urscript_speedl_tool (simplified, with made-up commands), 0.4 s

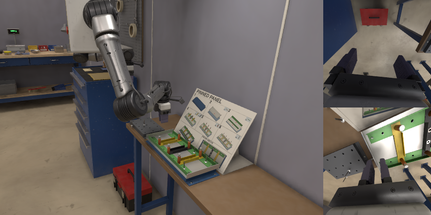R 26 495 1140, 8 100 3, 32 0 -95, 18. L -222 415 1669, 0 100 0, 31 0 -95, 94. Base. Camera 625, 1 35 94, 100 -3 0

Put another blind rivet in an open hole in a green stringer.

right: speedl(in_tool([-0.101, -0.213, 0.001, -0.01, -0.13, -0.02]), a=5)
right: rq_move(207)
left: speedl(in_tool([0.000, 0.000, 0.000, 0.00, 0.00, 0.00]), a=5)
left: rq_move(0)
set_base([0.000, 0.000, 0.000])
